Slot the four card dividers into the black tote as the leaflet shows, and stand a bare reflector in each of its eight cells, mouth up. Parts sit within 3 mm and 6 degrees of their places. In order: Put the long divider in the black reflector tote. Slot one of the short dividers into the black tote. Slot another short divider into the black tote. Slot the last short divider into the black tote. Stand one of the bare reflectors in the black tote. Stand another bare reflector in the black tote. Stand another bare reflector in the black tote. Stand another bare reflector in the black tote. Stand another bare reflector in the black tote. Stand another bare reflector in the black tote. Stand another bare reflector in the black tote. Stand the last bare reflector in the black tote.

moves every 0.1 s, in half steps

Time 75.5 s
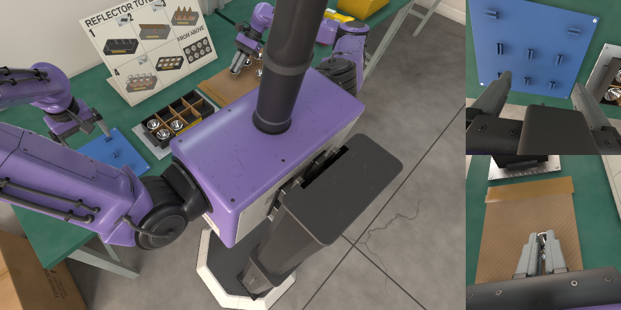C559 R504675457453571447425500567012e593621433 L403654354500600500573500569093e426549290

R500482500
R500464498
R495436493
R485418483
R461424461e500490502
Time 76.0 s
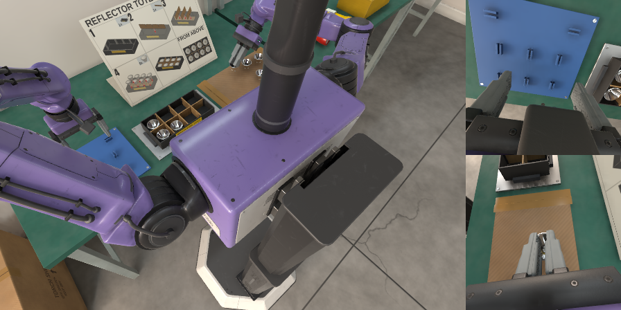C559 R502665456453571448426500567012e594618433 L403654354500600500573500569093e426549290

R439442438
R419470416
R409486406
R404496400
R402498400e452518516
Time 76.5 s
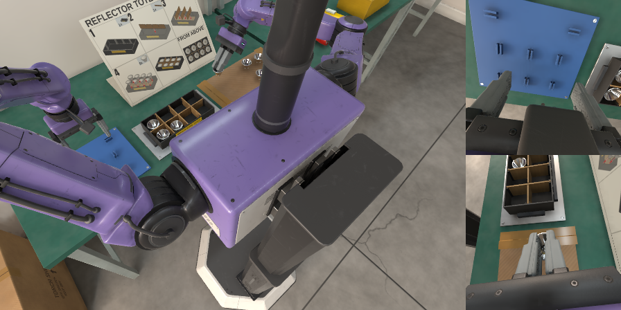C559 R486659439453571447425500567012e590619435 L403654354500600500573500569093e426549290

R401498398e443522517
R401500398e435522517
R401500398e427522516
R402500400e419520514
R401498398e412516512
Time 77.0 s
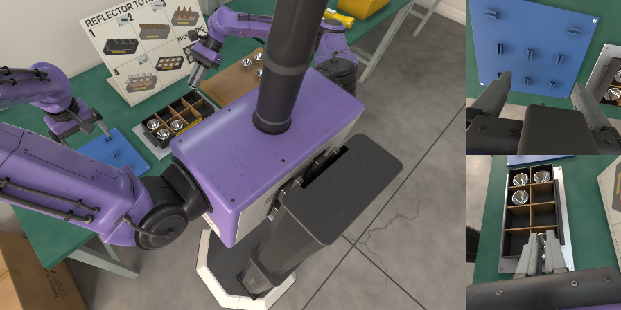C559 R466659418453571447425500566012e577623439 L403654354500600500573500569093e426549290

R400500400e406514509
R402500400e403514504
R405504405e402514498
R425518421e420518493
R444538443e441522490
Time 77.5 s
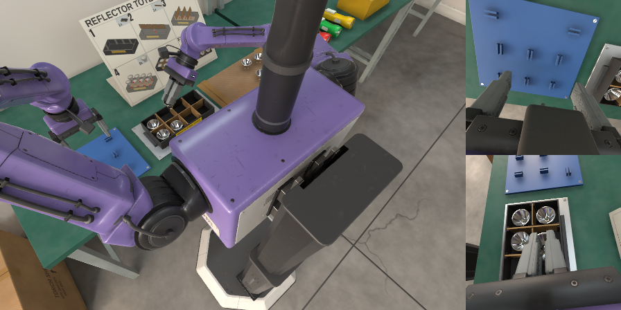C559 R447661399453571447425500566012e557626439 L402654354500600500573500569093e426549290

R470558467e468528489
R486564487e486530489
R496560497e496528491
R500550500500500500500e502524492
R500532500
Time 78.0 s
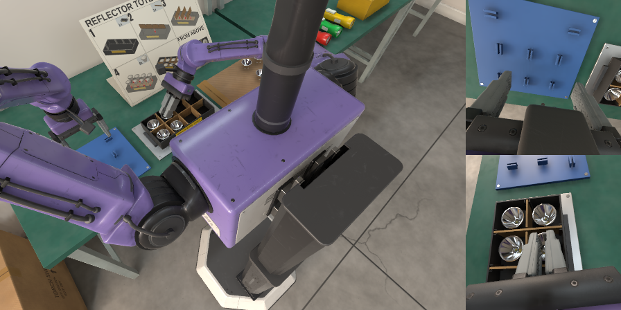C559 R444671396453571447425500566012e553631437 L403654354500600500573500569093e426549290

hold
hold
hold
R500500500500500500495
hold
hold
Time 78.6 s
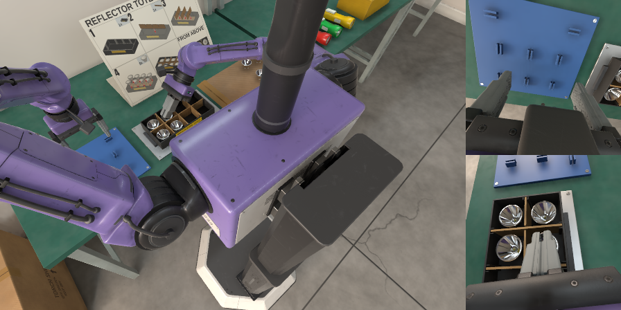C559 R444673396453571447425500566004e553632437 L403654354500600500573500569093e426549290

hold
R500498500
R500484500
R504468503
R521452515
R544448532e549474512
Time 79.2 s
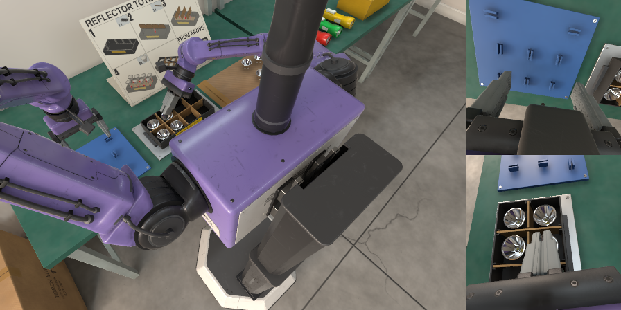C559 R446668397453571447425500567004e554630438 L402654354500600500573500569093e426549290

R575462552e578478510
R596478567e599484504
R609494576e611486497
R612500579e610482490
R614502579e610478484
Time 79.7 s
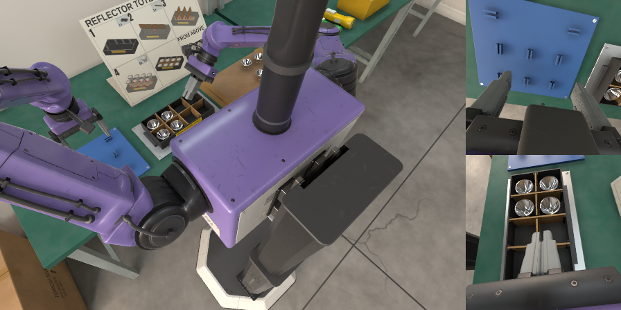C559 R465665411452571447426500567004e573626438 L403654354500600500573500569093e426549290

R614502579e605474479
R614502579e597472475
R614502581e590470472
R614504581e584468469
R614504581e576468467
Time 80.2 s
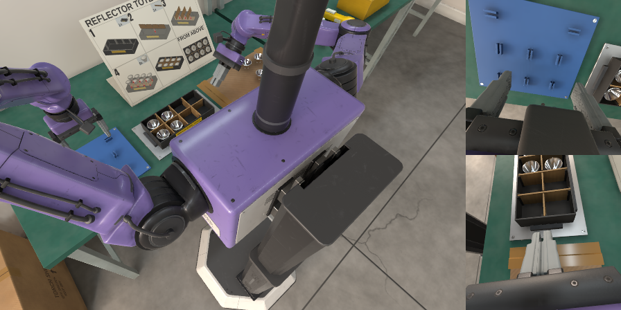C559 R488665428453571448426500567004e593620434 L403654354500600500573500569093e426549290

R616504581e568466467
R616502581e560468468
R616502581e551470470
R614502579e543474472
R614504581e536478475
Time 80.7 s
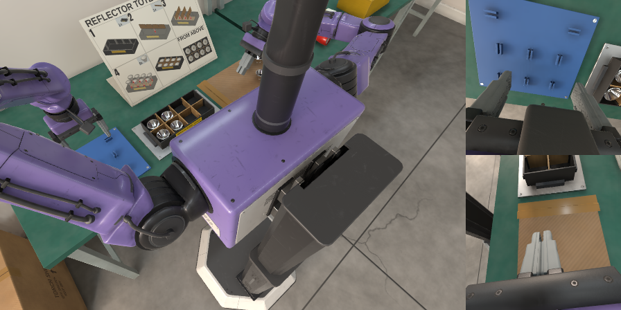C559 R511665444453571447425500567004e605614427 L403654354500600500573500569093e426549290

R614502581e527484479
R612504579
R605506573
R580516556
R550524535500500500500
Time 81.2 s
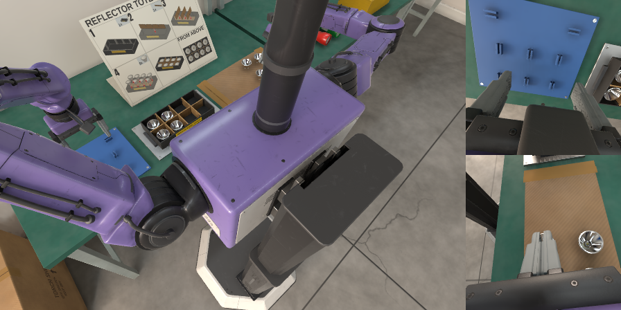C559 R532666459453571447425500567004e610611424 L403654354500600500573500569093e426549290

R523524515
R509514506
hold
hold
hold
R495506495
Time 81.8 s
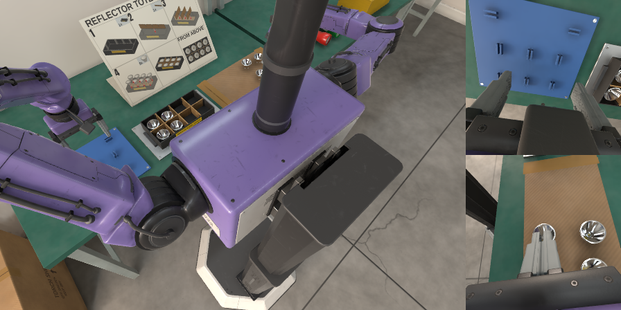C559 R534669460453571447425500567004e610611424 L403654354500600500573500569093e426549290

R490514490
R484524480
R482528478
R482528478
R486524481
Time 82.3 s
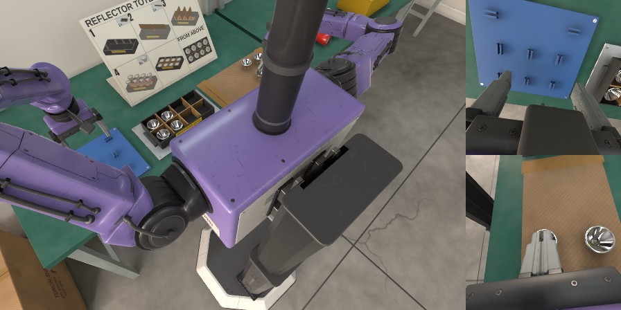C559 R531674456453571447425500567004e609612424 L403654354500600500573500569093e426549290

R490516488
R495508493
hold
hold
hold
R500500500500500500510
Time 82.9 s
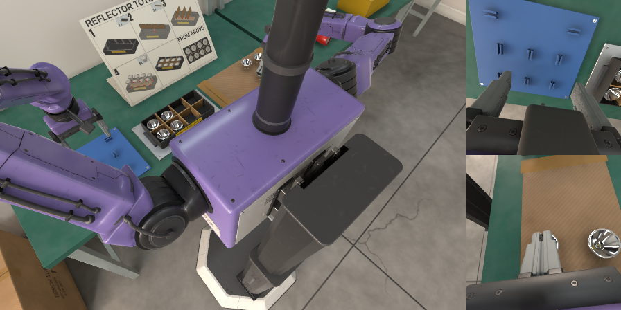C559 R530675455453571447425500567004e609612424 L403654354500600500573500569093e426549290

hold
hold
hold
R500490500
R500474500
R497448495
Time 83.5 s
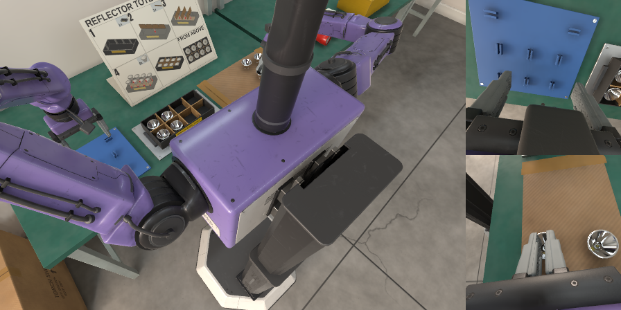C559 R530673455453571447425500567012e610612424 L403654354500600500573500569093e426549290

R488422489
R469416471
R443432449
R419458426
R404480413
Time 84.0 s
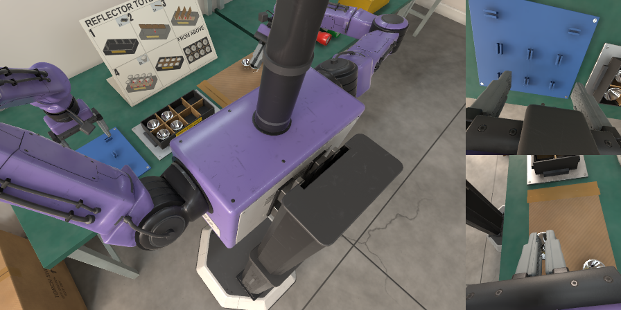C559 R520660447453571448425500567012e611610423 L403654354500600500573500569093e426549290

R397492407
R393498404
R394500402e462528527
R392500402e455532531
R392500402e442540535
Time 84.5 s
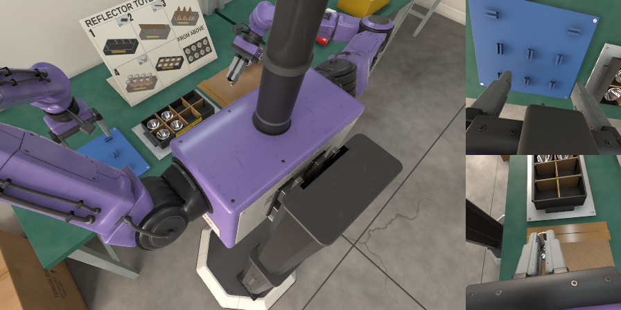C559 R499660427453571447425500566012e605614428 L403654354500600500573500569093e426549290

R392500402
R392500402
R394500402
R393498404e403536535
R393500404e393534531
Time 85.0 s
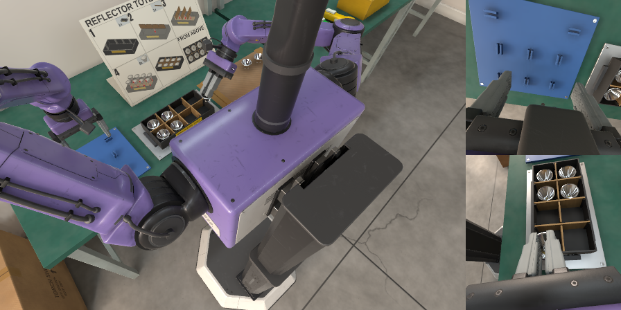C559 R477659407453571447425500566012e589621435 L403654354500600500573500569093e426549290

R403510415e399536522
R422528431e414532513
R448546454e444532503
R472562476e470532496
R489564492e489528494
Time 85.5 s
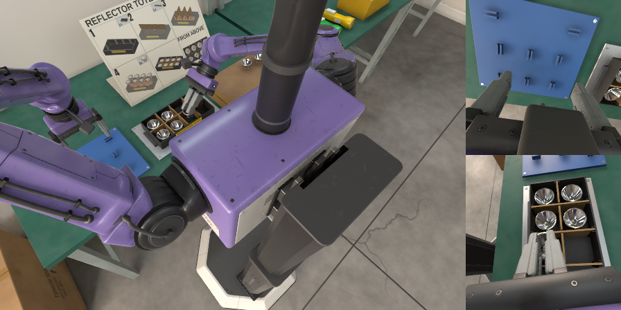C559 R464667395453571447425500566012e573627438 L402654354500600500573500569093e426548290

R498558500e497524493
R500542500e501518494
hold
hold
hold
hold
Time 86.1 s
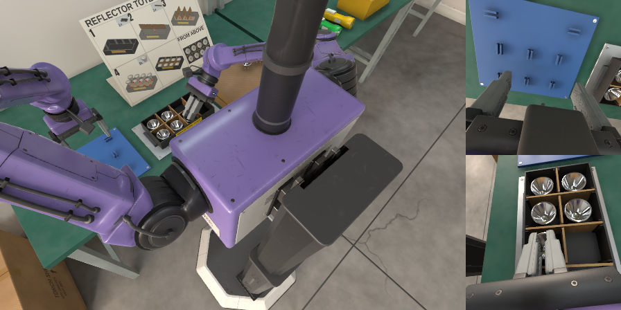C559 R464673395453570447425500567012e573631437 L403654354500600500573500569093e426549290

R500502500500500498494
hold
hold
hold
R502490500
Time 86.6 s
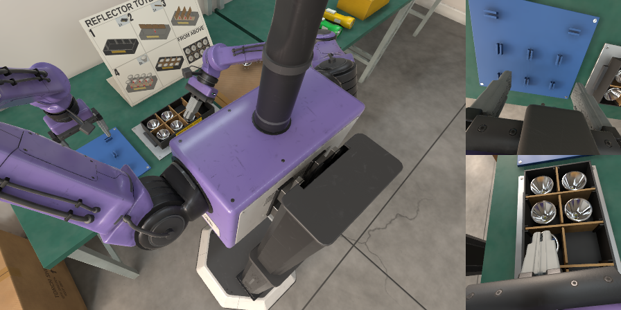C559 R464673395453571447425500567002e573631437 L403654354500600500573500569093e426549290

R502476500
R508460512
R522448531
R541452560e549474498
R558470584
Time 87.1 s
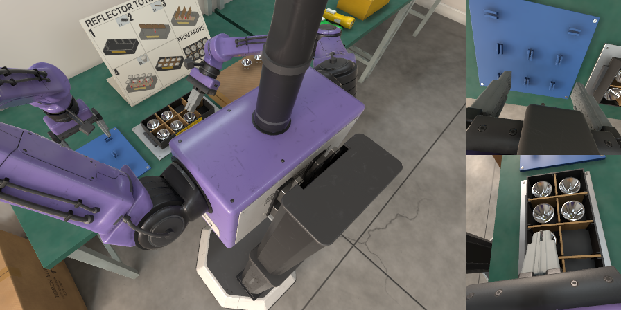C559 R466667398453571447425500567002e576626438 L402654354500600500573500569093e426549290

R571488601
R577498610
R579502612e565480481
R579502612
R579504612
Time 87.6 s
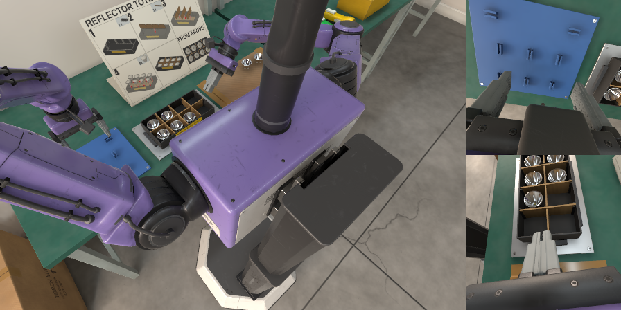C559 R482665421453571447426500567002e590622435 L403654354500600500573500569093e426549290

R581502613
R581502613
R581502613e522490490
R579502612e514498493
R579502612500500500500
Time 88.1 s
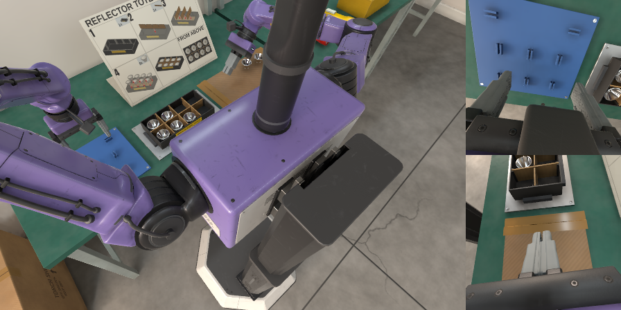C559 R498665444453571447425500567002e597618432 L403654354500600500573500569093e426549290

R579502612
R579502612
R577504612
R576504608
R563510591
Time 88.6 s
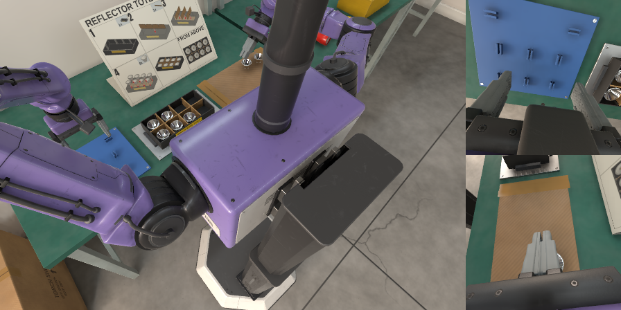C559 R514665467453571447426500567002e595618433 L403654354500600500573500569093e426549290

R544522562
R524526534e483516505
R509520514
hold
hold
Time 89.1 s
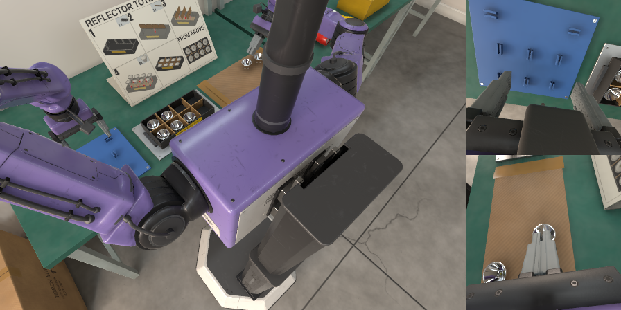C559 R520669475453571447425500567002e591620435 L403654354500600500573500569093e426549290

hold
R495506495
R490514488
R484524480
R483528476
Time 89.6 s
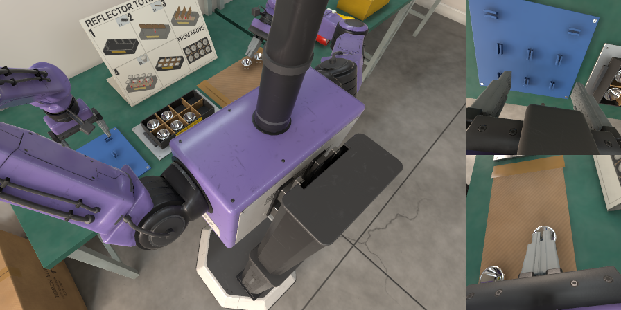C559 R518671474453571447425500567002e591620434 L403654354500600500573500569093e426549290

R480528477
R484522480
R491516486
R495508493
hold
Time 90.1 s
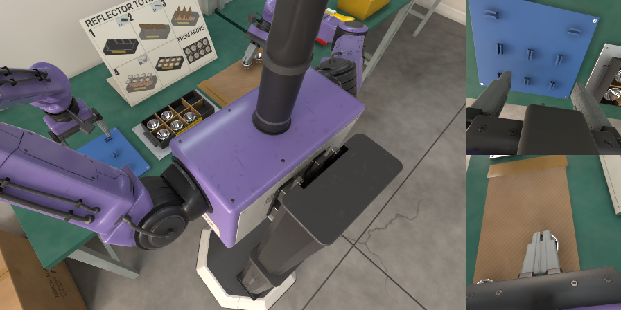C559 R516675470453571447425500567002e592621434 L403654354500600500573500569093e426549290

hold
R500500500500500502511
hold
hold
hold
R500496500
